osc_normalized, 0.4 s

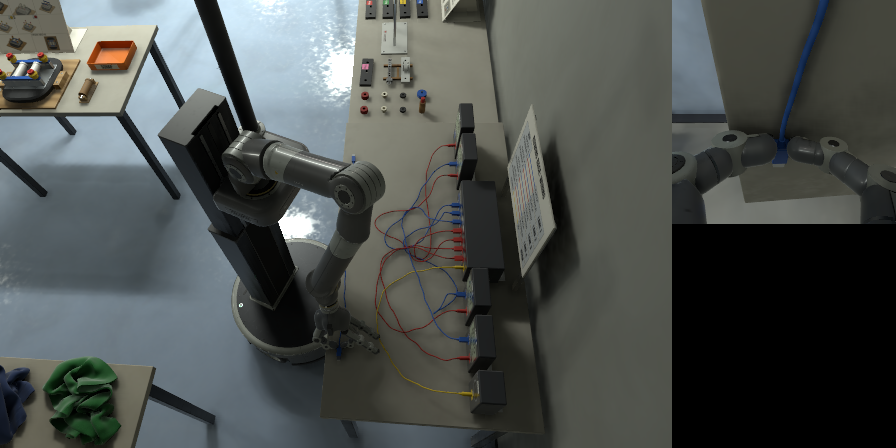R 434 -258 8, 29 -34 -89, 89 44 12, 8, tips 0 -18 158, 30 119 161, 0 13 160, -30 119 162. Base. Camera 731 -588 1507, -30 42 -86, 89 45 -8

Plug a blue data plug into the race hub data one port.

[-0.002, 0.002, 0.173, 0.000, 0.000, 0.000, 1.00, 0.000, -0.021, 0.016, 0.000, -0.070, 0.044, 0.000, 0.037, 0.029, 0.000, -0.065, 0.042, 0.000, 0.000, 0.000]
